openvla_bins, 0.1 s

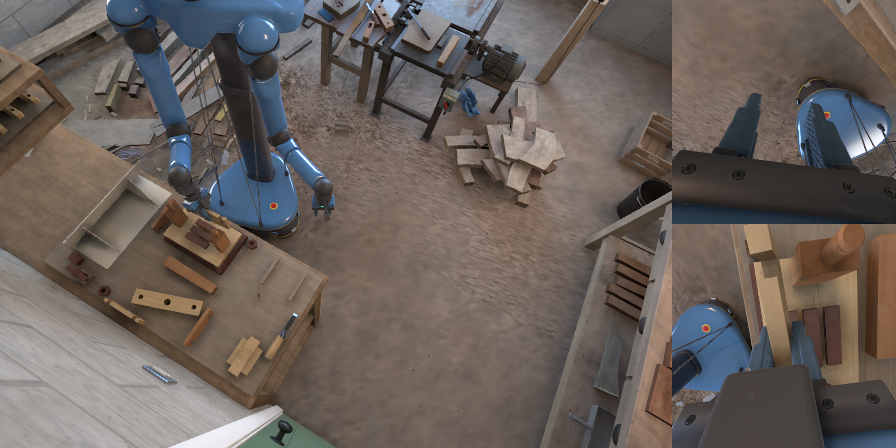R -499 -34 1532, 22 58 78, -44 78 -45, 18. L -60 -52 1736, -5 40 92, -100 -1 -5, 45. Base. Camera 2443, 5 -39 -92

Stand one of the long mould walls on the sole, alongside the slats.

121 129 144 134 128 132 0 128 128 128 128 128 128 123 128 128 128
